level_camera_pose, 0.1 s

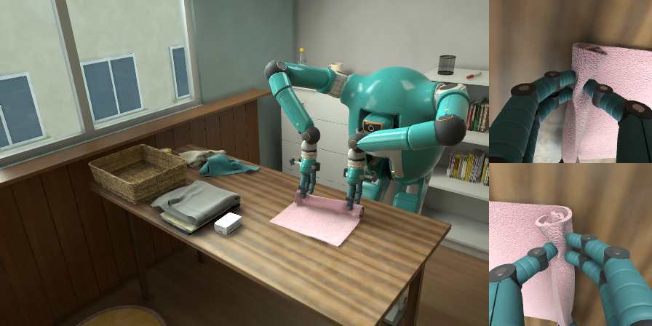R 201 752 1390, -8 99 -11, 53 14 84, 7, tips 0 -24 145, 12 2 146, -12 -1 145. L 357 752 1285, -6 99 -10, -53 -12 -84, 8, tips 0 24 145, 12 -1 145, -12 -3 146. Base. Camera 1557, -2 40 92, 100 6 0
R550688598492599489553514584007t500500500i500500500m500500500 L589688571494599490447488416008t500500500i500500500m500500500 B500500500

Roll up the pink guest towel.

R552686600500600503553497585000t500508498i500492497m500494497 L591686574502600504447505415000t500490496i500506497m500507497
